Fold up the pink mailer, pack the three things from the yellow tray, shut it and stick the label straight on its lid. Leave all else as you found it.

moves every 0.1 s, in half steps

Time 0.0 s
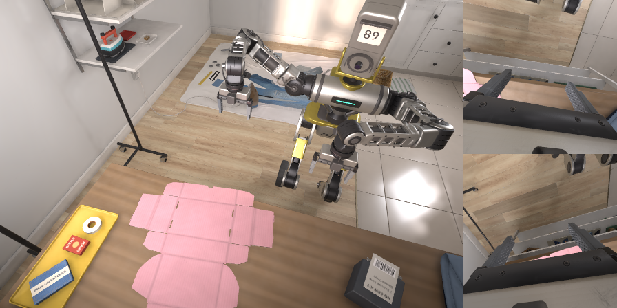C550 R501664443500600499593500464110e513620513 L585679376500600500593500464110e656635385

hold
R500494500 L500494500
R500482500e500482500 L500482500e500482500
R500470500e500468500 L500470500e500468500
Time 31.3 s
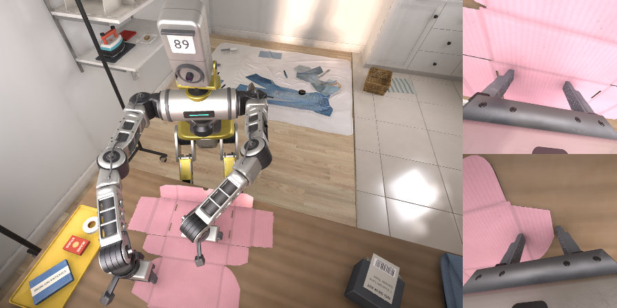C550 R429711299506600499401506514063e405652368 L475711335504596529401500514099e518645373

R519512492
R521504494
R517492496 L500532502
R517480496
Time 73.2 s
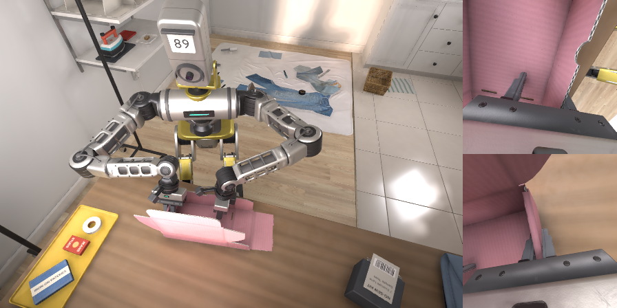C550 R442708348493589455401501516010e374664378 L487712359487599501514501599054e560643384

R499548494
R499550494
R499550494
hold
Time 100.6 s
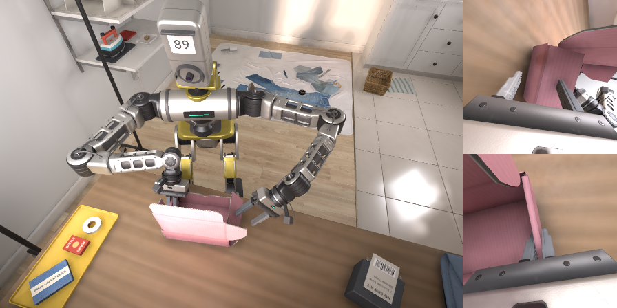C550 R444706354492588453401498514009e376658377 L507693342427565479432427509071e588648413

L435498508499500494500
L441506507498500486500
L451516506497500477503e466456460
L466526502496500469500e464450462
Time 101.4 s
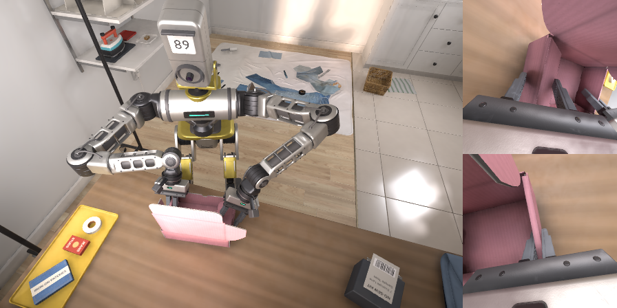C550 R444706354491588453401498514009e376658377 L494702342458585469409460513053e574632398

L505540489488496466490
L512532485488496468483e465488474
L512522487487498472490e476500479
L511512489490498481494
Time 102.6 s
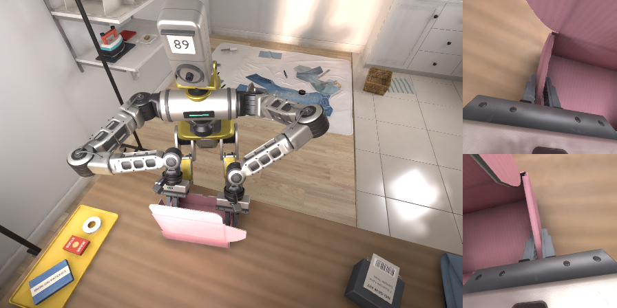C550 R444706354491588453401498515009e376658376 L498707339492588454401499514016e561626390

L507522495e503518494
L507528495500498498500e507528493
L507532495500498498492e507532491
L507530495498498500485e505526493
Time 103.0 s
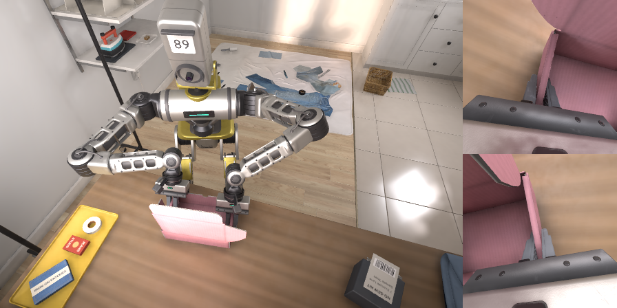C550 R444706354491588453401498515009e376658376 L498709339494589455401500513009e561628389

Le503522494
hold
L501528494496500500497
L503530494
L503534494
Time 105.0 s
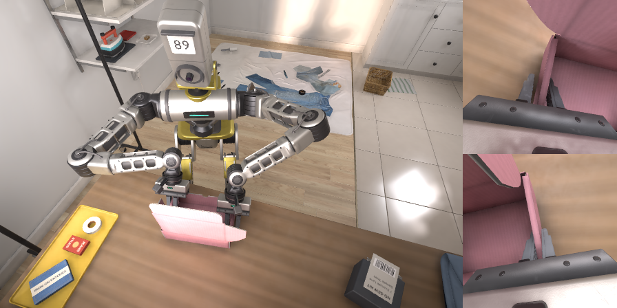C550 R444706354491588453401498515009e376658376 L499707338493589454401500515024e562629389

L506452517501500506500e521476527
L509436523507500513500e535470542
L514430522513502524500
L516434514522502535496
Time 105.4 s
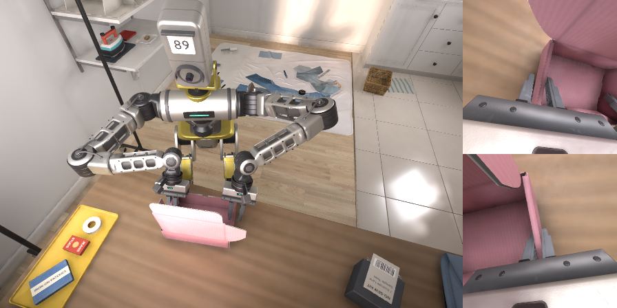C550 R444706354491588453401498515009e376658376 L501694343481590460402486515024e570625398

L524442499527502545500
L534452488528504552492
L545466473530502554500
L551474458530502554495
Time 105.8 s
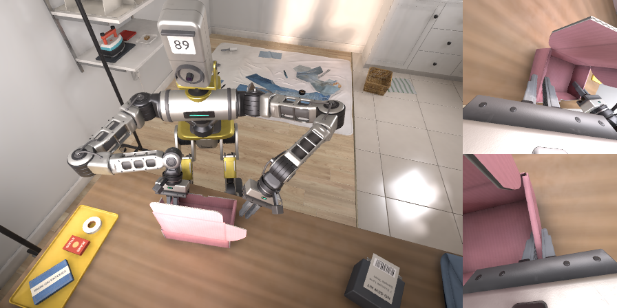C550 R444706354491588453401498515009e376658376 L510684339447583480415448509004e582634407

L551482446528502556500
L541486438524500555495
L521494424518498550500
L498498415513498546500
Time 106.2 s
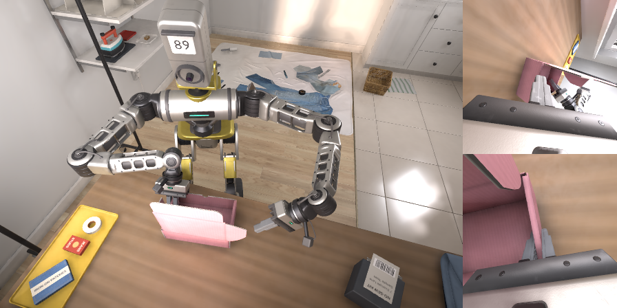C550 R444706354491588453401498515009e376658376 L517681325419558491442419499000e580646401

L472504428508498533500
L455506454504498519500
L456506495501498508500
L468504531
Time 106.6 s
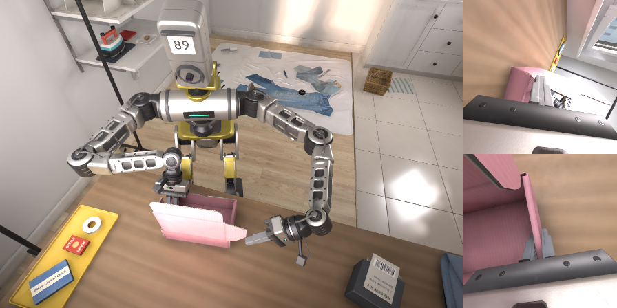C550 R444706354491588453401498515009e377658376 L509682319412547492453412496000e573651393

L484502552
L491502563e543488547
L482502564502500500500
L473498557502498500500
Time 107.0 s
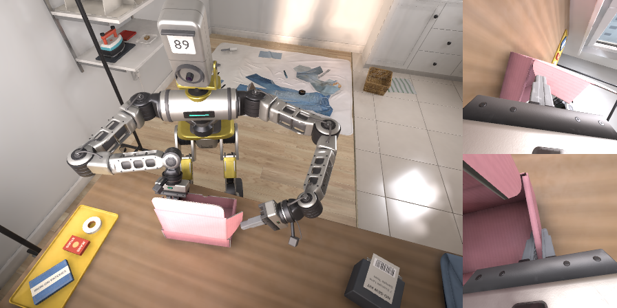C550 R444706354492588453401498513009e376658376 L505682332412547491453412495000e581650402

L459496542500494500500
L447494526500488500500
L437490505500482500500
L437488489502476500500
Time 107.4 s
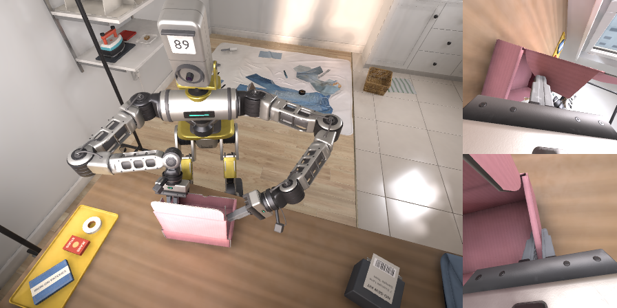C550 R444706354492588453401498514009e376658376 L494680336414547481454412490000e583648405

R494518501 L443488473502474500500
L450486460500476500500
L459488453498480502500
L469492452498484502500
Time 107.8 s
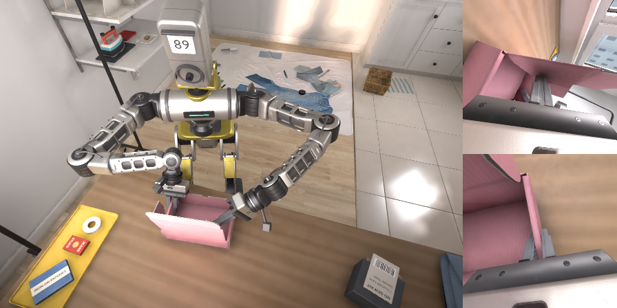C550 R444706354491588453401498515009e376658376 L484678328418547467456412482000e578642399

R496518502504498504500 L482498462500488500500
L491498475
L495500487
hold
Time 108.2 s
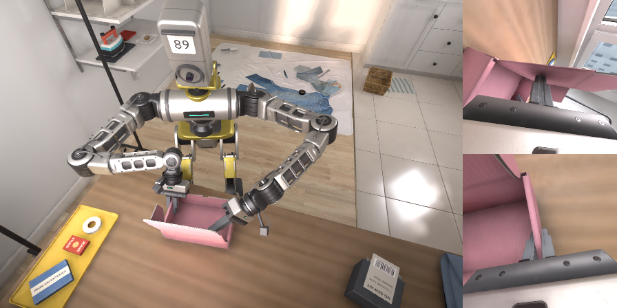C550 R444706354491588453401498516009e376658376 L482677324419547464457412481000e574640396

hold
L512500503
L529496513500504498510
L553490530501510492508
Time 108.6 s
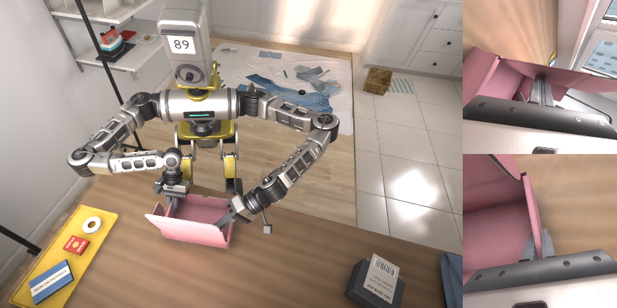C550 R444706354491588453401498516009e376658376 L486676326419548466455412482009e576641398

L569488546502518484521
L580492560503526470500e529476546
L579500566507532461516e518468536
R498510502502498500500 L566506556513524461500
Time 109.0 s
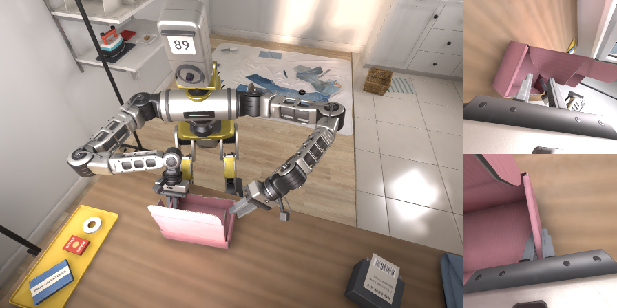C550 R444706354491588453401498516009e376658376 L502674339427566482435425489030e583637407

R498502502502498496531 L550510538518512468500
R498502502500498496500 L532508520523496478500
R498500500500498498500 L519508508525482489500
R500488500 L512508501527474493500
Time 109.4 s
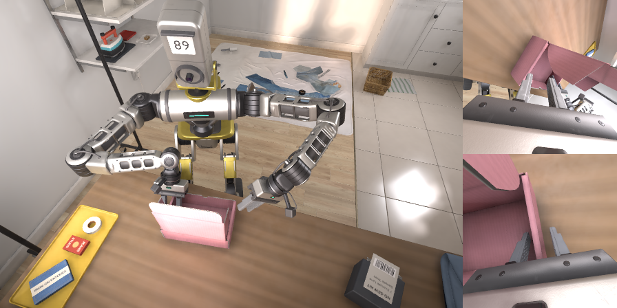C550 R443705354493588453401500515040e375658377 L508676342437577490427437473030e582632408

R502472498 L510508497527472495504
R502446498 L508506497525472495500
R502424498502502500508 L508506499525472495500
R496414504502504500500e498434502 L510506499527470495500
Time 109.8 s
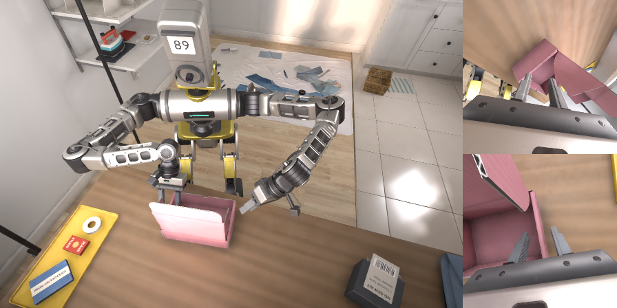C550 R444692354493589454401500515048e375653377 L510677342442581492434448446034e580630407

R486418513502506498529e490416513 L510508499527470495500
R466440530504512496500e473430527 L508506499527472495500
R446464546506518497520e453452539 L508506497527472495503
R427484538507522495500e438478551 L508508497527470495500
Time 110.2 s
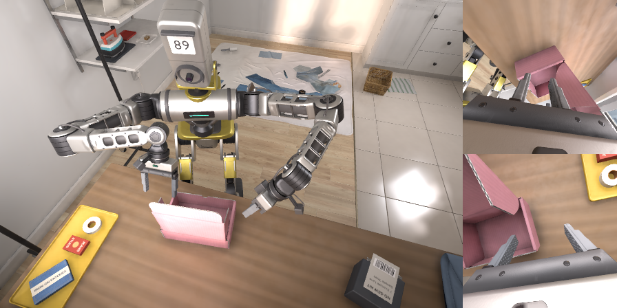C550 R435680361491590457403502525094e370638382 L512679341446584497447464424037e578627405

R413496518507524495500 L508506497525470495500
R405502487509526495500 L508506499525472495500
R402502458508526497500 L510506499527472497500
R402502442508524497500 L510506497525472497500
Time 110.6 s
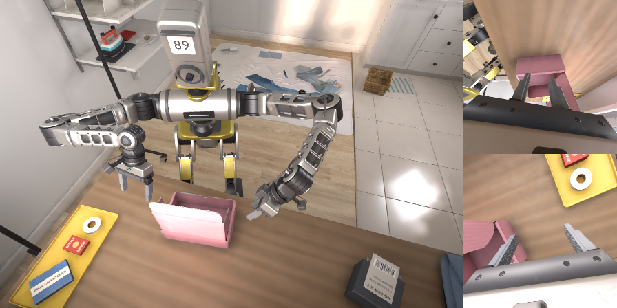C550 R414680356487593465410504543094e355641395 L514680341448586502465481408037e576625404

R401502438506524497503 L508506497525474495503e491504489
R399500436506526497500 L506506497523476495500
R399500436506526497500 L508506497521478496500
R403502436506524499500e490500515 L506504499514484498500
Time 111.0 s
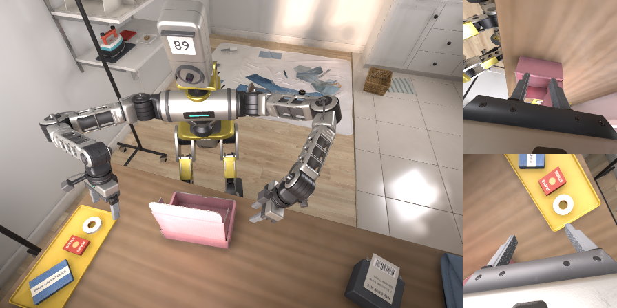C550 R393681342484595473420503560097e348645403 L516681340450587507481498402040e574625402

R407504435506524499500 L502504500508490499500
R416506430504522498500
R424514425502518498500 L500502500502498500500
R435518418502514500500
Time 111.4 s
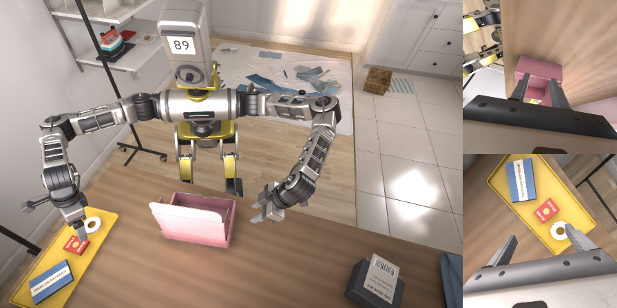C550 R374683327482596480430502571097e349645401 L516681341450586508485501401040e574625401

R444522413502512502500
R448526409502510502500
R450528412500510500500
R457530418500510502500
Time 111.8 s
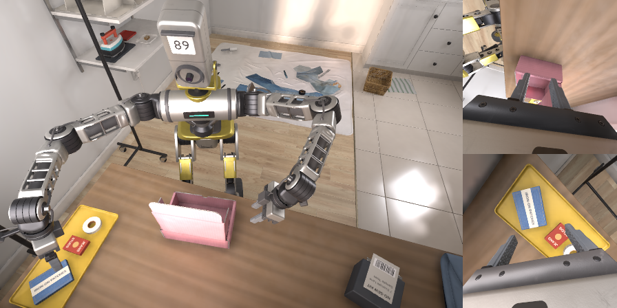C550 R363688308481597483436501577097e359646389 L516681341450587508485501401040e573625401

R462532427500508502500
R472540444500506502500
R482548462
R493544477498502502500
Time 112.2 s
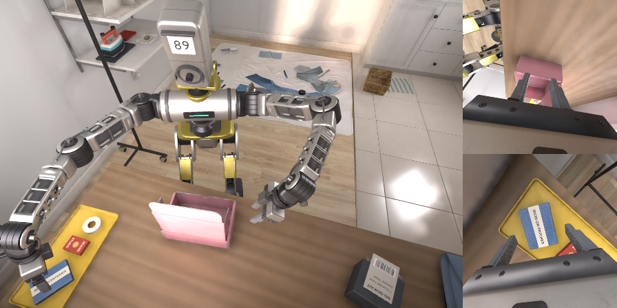C550 R357697298480597485439500579097e372649379 L516681341450586508485500401040e573625401

R499532488
R502518496
hold
hold
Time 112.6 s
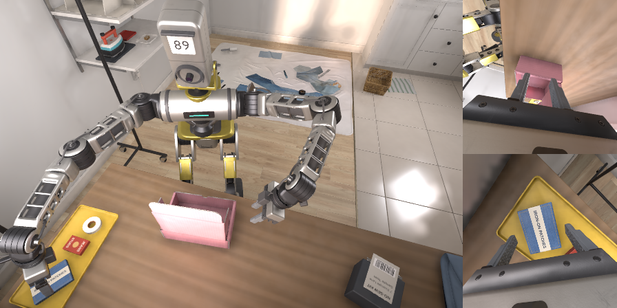C550 R357701297479597484440500580097e373651378 L516681341450586508485500401040e573625401

hold
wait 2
R500498502 L502498502
hold
hold
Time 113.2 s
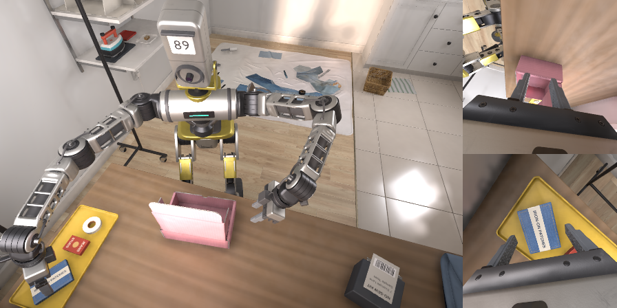C550 R357700298479597484440500580097e372651379 L516681341450586508485500401040e574625401

hold
R500516498502498500500
R500530498
R500538498500498500500
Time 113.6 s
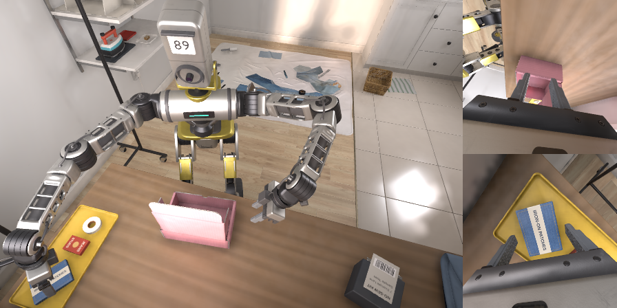C550 R357705297479597485439499579097e373652378 L516681341450586508485501401040e574625401

R498534500500496500500
R498528500
R500520500
R500512500
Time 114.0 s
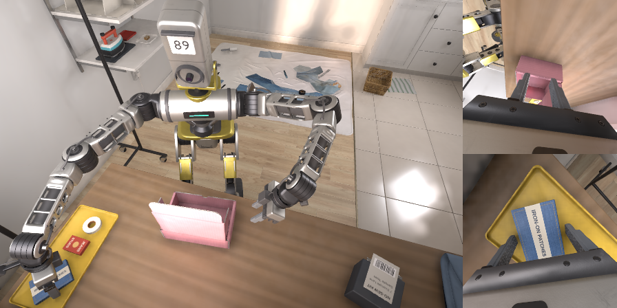C550 R357710297480597484437499578097e373655378 L516681341450586508485500401040e574625401

hold
hold
R500500500500500500460
R500500500500500500460
R500500500500500500460
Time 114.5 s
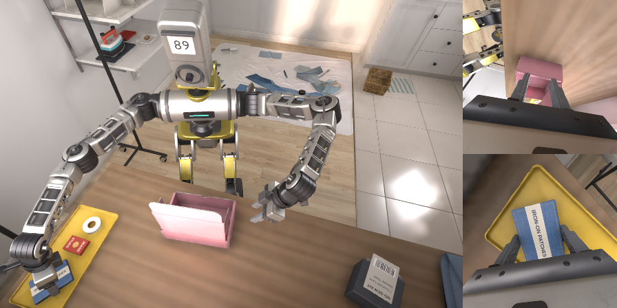C550 R357710297480597484437500578079e373655378 L516681341450586508485500401040e574625401

R500500500500500500490
R500500500500500500490
R500500500500500500490
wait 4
R500488500
R500472502
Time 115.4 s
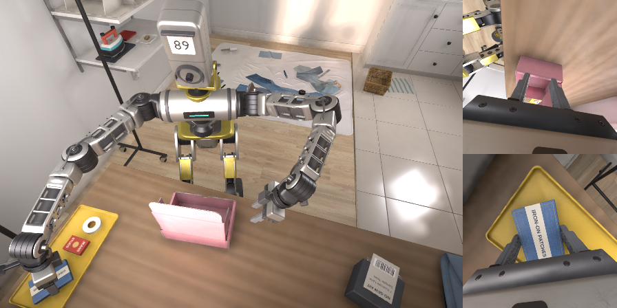C550 R357709297480597484437500578077e373655378 L516681341450586508485501401040e574625401

R507454507
R516444516500496500500
R534448532500490500500
R551460550500486498500
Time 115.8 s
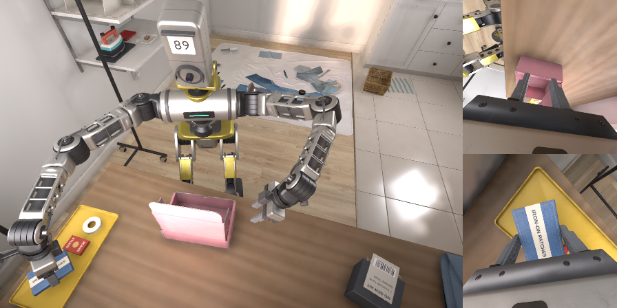C550 R362698303480597483434500575077e367650382 L516681341450586508485501401040e574625401

R563474564500480498500
R572482571502478498500
R578488574502476498500e463490538
R578488574502476498500
